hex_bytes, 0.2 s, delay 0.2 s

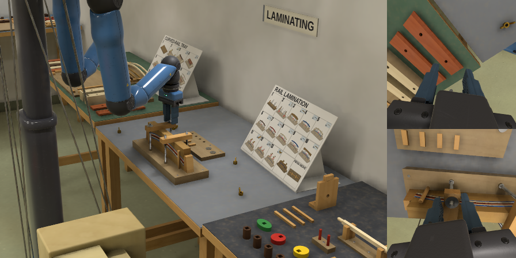R -84 789 2145, 0 100 0, 69 0 -73, 34. L -356 738 2522, 4 99 9, -40 10 -91, 44. Base. Camera 935, 0 36 93, 100 -1 0

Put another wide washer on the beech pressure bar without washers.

88786D748800802767A3E800800800800800800880800800800
